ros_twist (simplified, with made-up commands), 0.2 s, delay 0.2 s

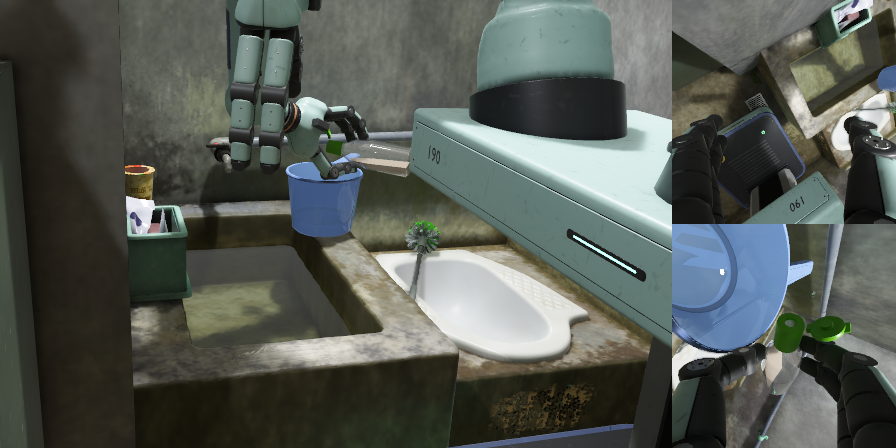R 53 -838 184, -83 -36 -43, -27 -42 87, 41, tips 0 -34 176, 15 26 178, -15 32 177. L 351 -230 373, -7 -25 -97, -41 -88 26, 152, tips 0 92 177, 15 -91 178, -15 -91 178. Camera 532 574 526, -29 -90 -32, -96 29 5

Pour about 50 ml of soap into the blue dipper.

right_twist: {linear: {x: 0.003, y: -0.002, z: 0.010}, angular: {x: 0.20, y: 0.31, z: -0.04}}
right_gripper: {position: 0.026}
right_thumb: {thumb_x: 0.000, thumb_y: 0.000, thumb_z: 0.000}
right_index: {index_x: 0.000, index_y: 0.000, index_z: 0.000}
right_middle: {middle_x: 0.000, middle_y: 0.000, middle_z: 0.000}
left_twist: {linear: {x: 0.000, y: 0.000, z: 0.000}, angular: {x: 0.00, y: 0.00, z: 0.00}}
left_gripper: {position: 0.152}
left_thumb: {thumb_x: 0.000, thumb_y: 0.000, thumb_z: 0.000}
left_index: {index_x: 0.000, index_y: 0.000, index_z: 0.000}
left_middle: {middle_x: 0.000, middle_y: 0.000, middle_z: 0.000}
